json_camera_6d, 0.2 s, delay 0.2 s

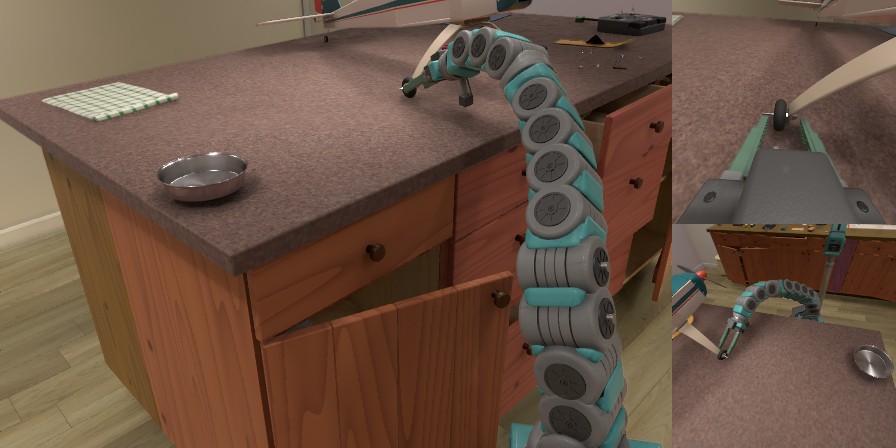R 196 -332 1408, -38 8 92, 88 -26 39, 46. Camera 1308, -5 -89 -46
{"arm": {"position": [0.196, -0.332, 1.408], "rotation": [-0.271, -0.962, -0.028, 0.882, -0.260, 0.392], "gripper": 0.046}}

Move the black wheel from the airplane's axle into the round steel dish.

{"arm": {"position": [0.196, -0.332, 1.407], "rotation": [-0.265, -0.964, -0.030, 0.885, -0.256, 0.389], "gripper": 0.006}}
